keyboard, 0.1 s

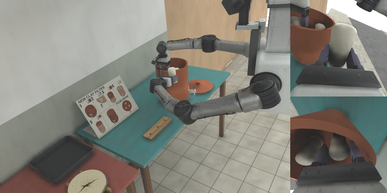R 32 799 1698, 0 100 0, -82 0 57, 56. L 74 759 1465, 66 14 74, 75 -16 -64, 47. Base. Camera 1086, -7 51 86, 99 14 0

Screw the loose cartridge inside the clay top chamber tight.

R> q13 L> x5
